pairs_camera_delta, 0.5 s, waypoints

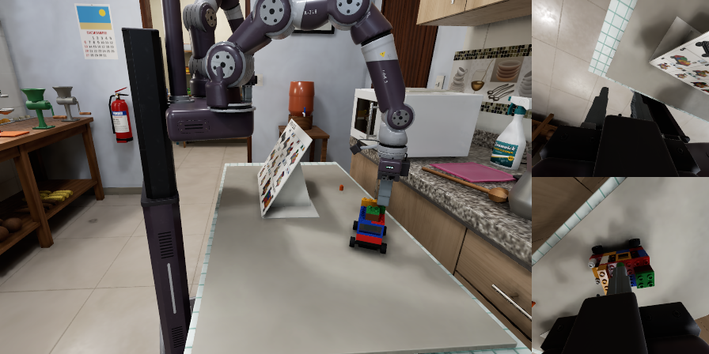R 313 63 756, -1 94 34, -37 31 -88, 0. L -88 -353 1321, -1 94 34, 33 33 -89, 40. Base. Camera 1262, 1 -94 -34

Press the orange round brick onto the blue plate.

R: position x=+2 y=-35 z=+80 rotation rx=+0.2 ry=+1.8 rz=+0.3 grip=+27 | L: position x=+0 y=+0 z=+0 rotation rx=+0.0 ry=+0.0 rz=-0.1 | base forward=+0 left=+0 turn_left=+0.0
